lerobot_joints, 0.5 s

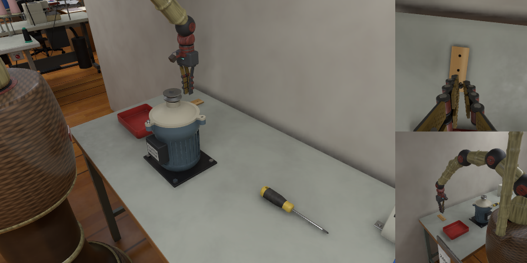R joints -21 59 26 53 0 44 1, 714 266 88, -1 -1 -100, 36 -93 0, 8. Torso joints 377. Base. Camera 278 -806 623, 33 76 -55, 90 -43 -5
{"j1.pos": -21.3, "j2.pos": 58.6, "j3.pos": 25.8, "j4.pos": 52.6, "j5.pos": -0.3, "j6.pos": 43.5, "j7.pos": 0.5, "grip.pos": 6, "t1.pos": 377.0, "forward.pos": 0.0, "left.pos": 0.0, "turn_left.pos": 0.0}

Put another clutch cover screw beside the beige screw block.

{"j1.pos": -21.8, "j2.pos": 64.3, "j3.pos": 24.1, "j4.pos": 47.9, "j5.pos": 0.2, "j6.pos": 43.8, "j7.pos": 7.8, "grip.pos": 4, "t1.pos": 377.1, "forward.pos": 0.1, "left.pos": 0.0, "turn_left.pos": 0.0}
